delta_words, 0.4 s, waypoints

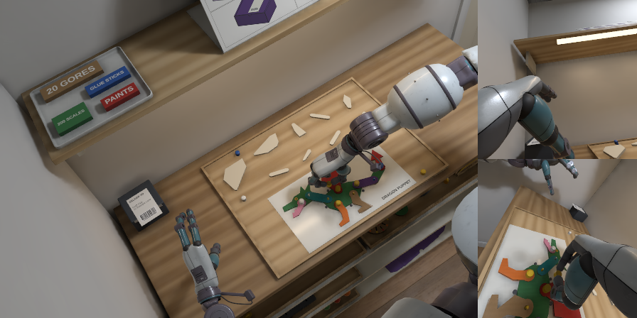R 70 1352 777, 0 100 0, -100 0 -9, 3, tips 24 41 133, 27 73 136, 9 54 86. L -298 1231 583, -9 40 91, 42 85 -33, 119, tips 22 14 152, 30 -130 154, 6 -130 154. Base. Camera 1402, -13 83 55, 99 16 0

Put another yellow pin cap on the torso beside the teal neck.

R left 8 down 17 near 34 ccw 1 close 2t500502499i500498499m500499500 L right 0i500500500m500500500
